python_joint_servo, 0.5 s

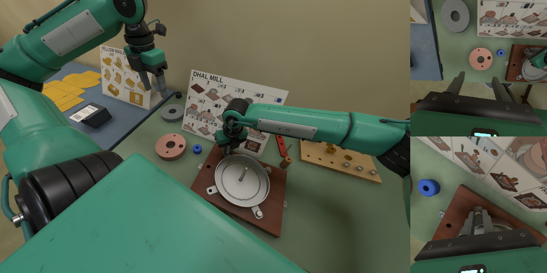R joints 93 -2 -99 96 -89 80 -132, 443 148 65, 0 0 -100, 77 -64 0, 18. L joints 151 82 -120 127 115 -110 47, 367 409 303, 0 0 -100, 0 -100 0, 65. Torso joints 561. Base. Camera 118 46 548, 54 36 -76, 56 -83 0
right.servo_j([1.619, -0.030, -1.736, 1.683, -1.548, 1.398, -2.311])
right.gripper.move(0.018)
left.servo_j([2.632, 1.437, -2.086, 2.208, 2.005, -1.922, 0.813])
left.gripper.move(0.065)
torso.move(0.561)
base.move(0.000, 0.000, 0.000)

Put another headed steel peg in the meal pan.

right.servo_j([1.602, -0.033, -1.753, 1.678, -1.567, 1.383, -2.311])
right.gripper.move(0.000)
